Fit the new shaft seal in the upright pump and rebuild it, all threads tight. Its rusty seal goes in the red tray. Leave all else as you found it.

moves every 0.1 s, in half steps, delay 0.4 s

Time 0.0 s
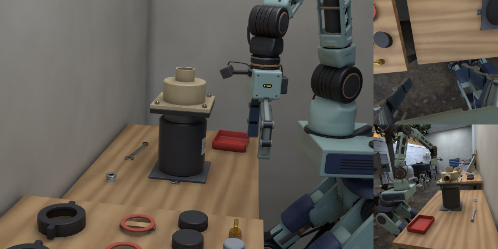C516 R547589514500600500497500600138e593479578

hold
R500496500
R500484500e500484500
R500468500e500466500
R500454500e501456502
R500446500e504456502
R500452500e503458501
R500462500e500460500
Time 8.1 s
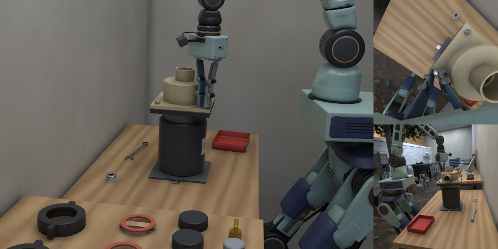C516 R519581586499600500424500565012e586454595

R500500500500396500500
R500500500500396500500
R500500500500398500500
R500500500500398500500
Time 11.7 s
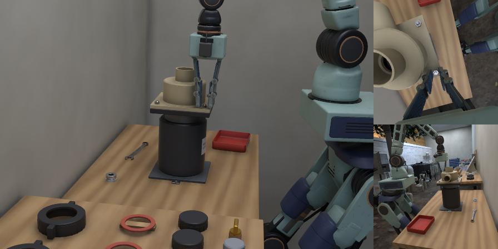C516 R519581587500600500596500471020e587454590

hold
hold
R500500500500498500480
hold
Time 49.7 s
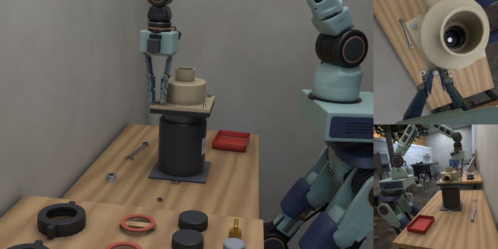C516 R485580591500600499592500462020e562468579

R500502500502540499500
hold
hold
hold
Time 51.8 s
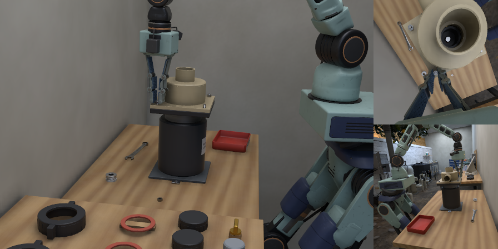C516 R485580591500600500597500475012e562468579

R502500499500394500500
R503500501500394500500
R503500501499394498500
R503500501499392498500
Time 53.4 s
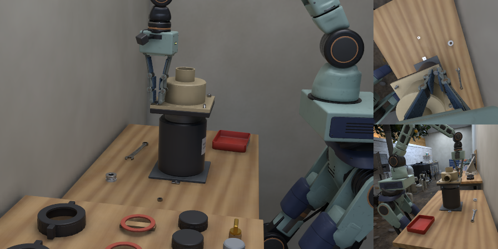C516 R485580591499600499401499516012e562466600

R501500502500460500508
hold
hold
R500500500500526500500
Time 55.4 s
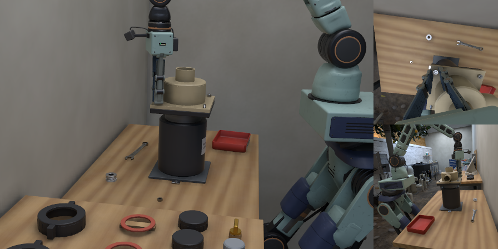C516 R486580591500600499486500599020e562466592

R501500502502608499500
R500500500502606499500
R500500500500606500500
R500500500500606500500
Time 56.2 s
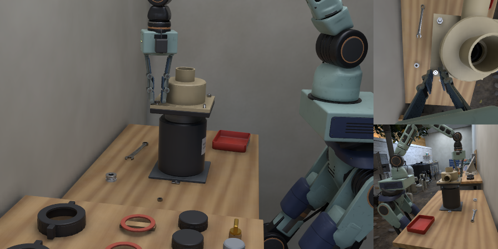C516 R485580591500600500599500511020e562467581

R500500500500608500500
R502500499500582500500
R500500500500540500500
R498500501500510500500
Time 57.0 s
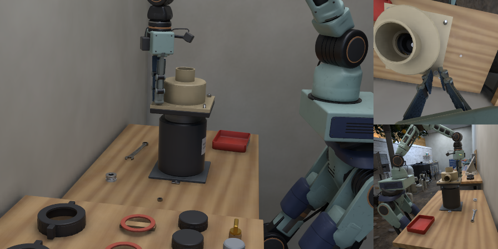C516 R486580591500600499529500404020e562470571

hold
hold
hold
hold
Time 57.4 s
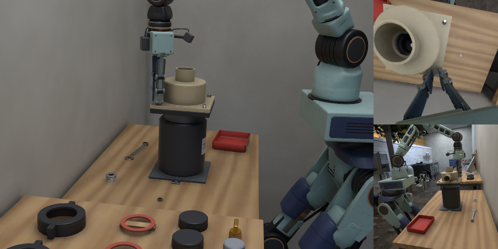C516 R486580591500600499528499404013e561470571

R500500500502476499500
R500500500502434499500
R500500500500404500500
R500500500498394501500
R500500500500396500500
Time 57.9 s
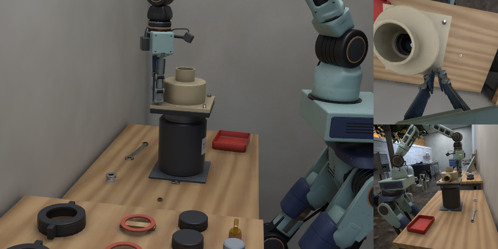C516 R486580591500600499528499404012e561470571

R500500500500394500500
R500500500499392498500
R502500499499392498500
R502500499499394498500
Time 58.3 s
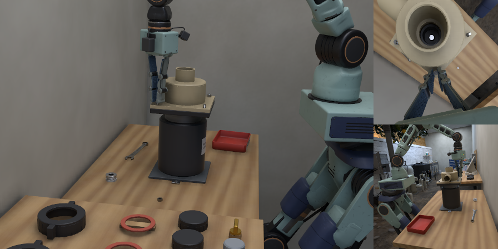C516 R485580591500600500579500439012e562468576

R502500499499396498500
R502500499499394498500
R502500499499396498500
R503500501499394498500
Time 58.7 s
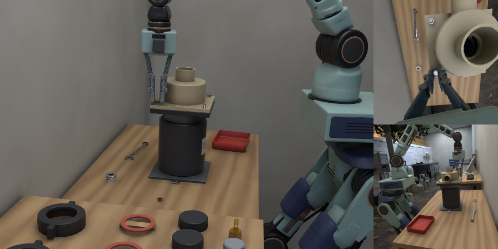C516 R485580591500600500599500514012e562467582

R503500501499394498500
R503500501500392500500
R503500501499396498500
R503500501499396498500
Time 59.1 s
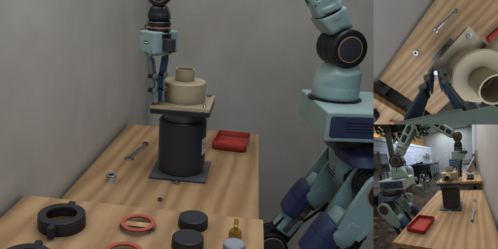C516 R485580591500600500559500581012e562466587

R503500501500394500500
R503500501500392500500
R503500501501394497500
R504500502502396499500
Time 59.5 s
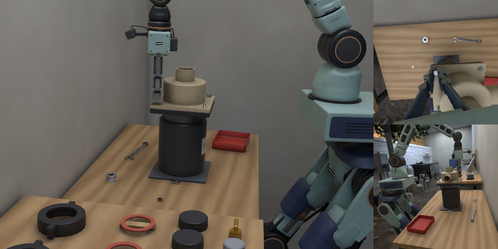C516 R485580591499600500484500599012e562466593

R501500502500394500500
R501496502500416500500
R501486502499462498500
R502476499500496500500
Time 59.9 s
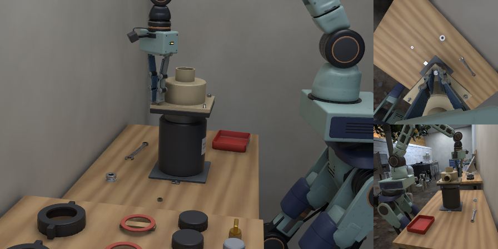C516 R485580591500600500418500558012e562466598

R501470497500514500500
R498470492500526500500
R496474486500534500500
R497484476500536500500
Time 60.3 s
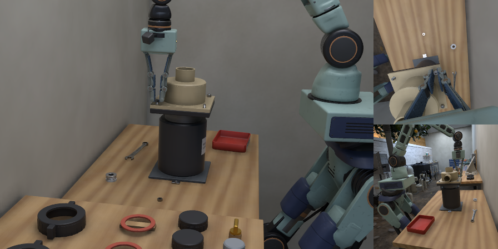C516 R485578591500600499400500505012e562466602

R496496465500536500500
R493510457500536500500
R491526450500538500500
R492536444500538500500
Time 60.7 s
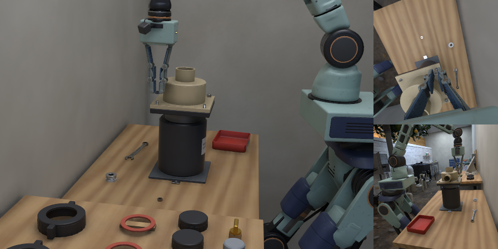C516 R485572590499600500402500522012e564464600

R492542444500538500500
R491546447500538500500
R492550449500536500500
R492554451500536500500
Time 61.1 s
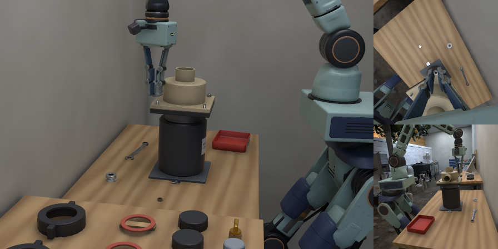C516 R484574581500600500412500548012e562466595

R495556456499538503500
R494558459499538503500
R496560465498536501500
R494564471500536500500
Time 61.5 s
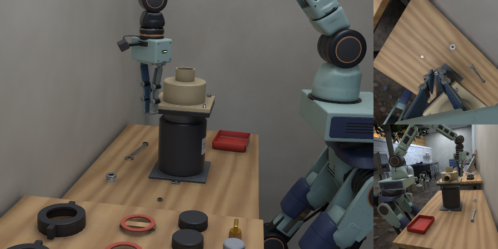C516 R482584569500600500429500570012e556471588

R496568474500538500500
R497570476501538502500
R498568480499536503500
R498568485498538501500
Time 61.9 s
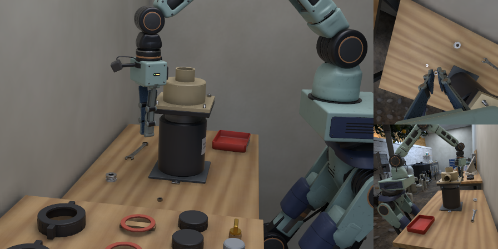C516 R480597560500600500451500587012e550477581

R498570489500538500500
R498572492500536500500
R500570493499536503500
R501560497499532503500
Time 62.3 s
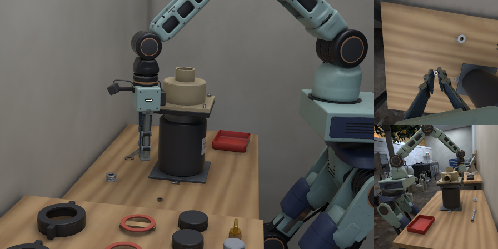C516 R480612555500600500478500597012e544485574

R501550497500526500500
R500540500500518500500
R500530500500510500500
R500516500
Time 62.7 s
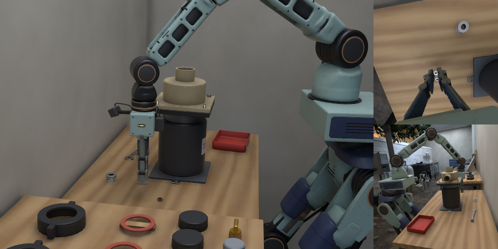C516 R479627553500600500506500600012e539495569

hold
hold
R500504500500500500510
R500504500500500500508
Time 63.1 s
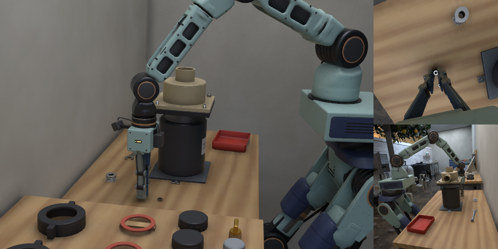C516 R479637552500600500521500598012e536501566

hold
hold
R502496499
R500486500500502500500
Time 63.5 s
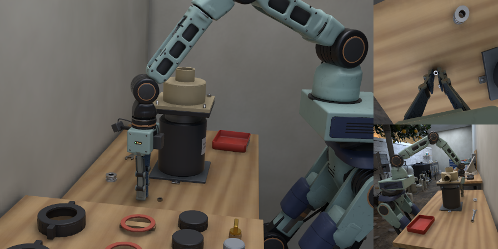C516 R479637552500600500521500598014e536502566

R497478502500508500500
R491476508500516500500
R479470520500524500500
R464456538500532500500
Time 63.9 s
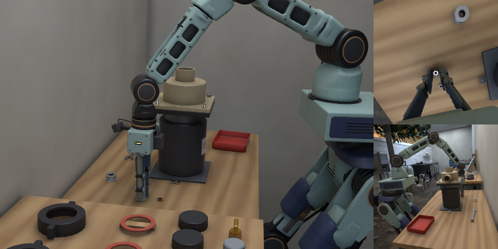C516 R479637552500600500521500598020e536501566

R454448551500536500500
R448446557500538500500
R448450557500538500500
R448450557500538500500
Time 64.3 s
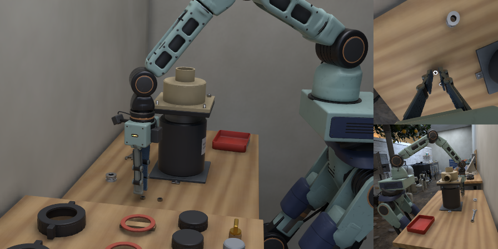C516 R477632555500600500532500595020e537499567

R448450557500538500500
R448450557500538500500
R453448558500536500500
R460446561500536500500
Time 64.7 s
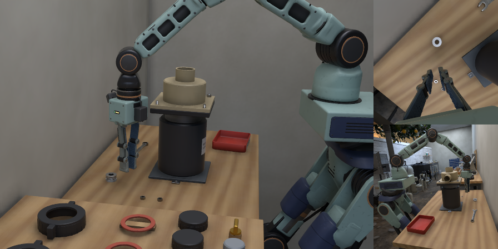C516 R467620566500600500557500582020e537497572

R470442562501538502500
R482440562501538502500
R495436561500538500500
R509436565500538500500
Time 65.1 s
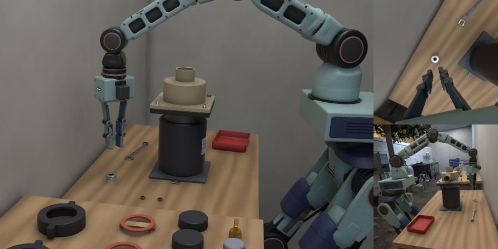C516 R456609579500600499578500563020e534499578

R523438561500536500500
R535438558500538500500
R547442551500538500500e534448503
R555444549502538499500
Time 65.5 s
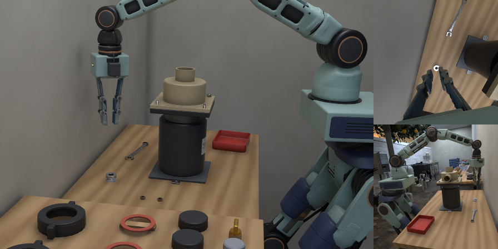C516 R452596593500600500593501538020e534497583

R561448543501536497500
R564452541501536497500
R570454542500538500500
R572458543500538500500
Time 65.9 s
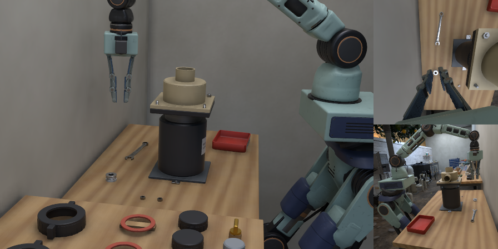C516 R459582606499600499600501510020e541486586

R571470544501538497500
R567486541501538497500
R555504533501536497500
R537520522499536498500
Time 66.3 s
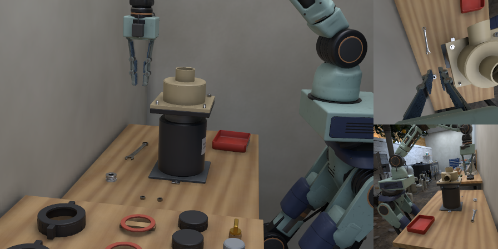C516 R473571615499600500598501482020e552474586

R519530512499532498500
R509532507502522499500
R504524502502514499500
R502510499
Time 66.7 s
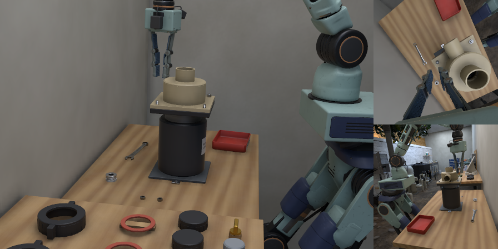C516 R487568623499600500589501455020e562466587

R500502500
hold
hold
R498512501
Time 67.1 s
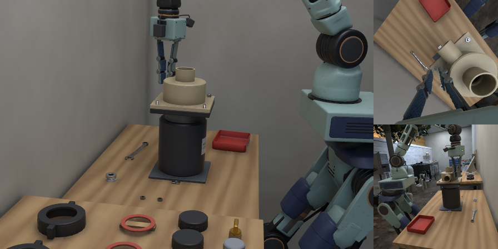C516 R490574625500600500579500439020e561467587

R498524501500502500500
R498526501
R500520500
R500516500
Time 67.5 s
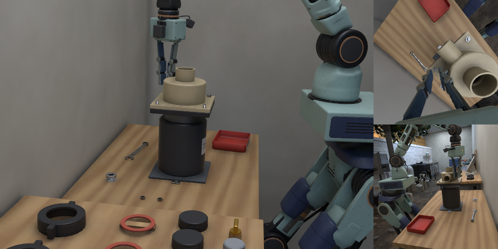C516 R490574625500600500579500439020e560467587

R500514500
hold
R502504499
R500500500500500500480
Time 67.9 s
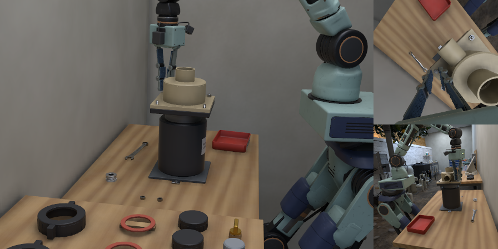C516 R490579625500600500579500438020e558469587

R500500500
hold
hold
R500500500500492500500
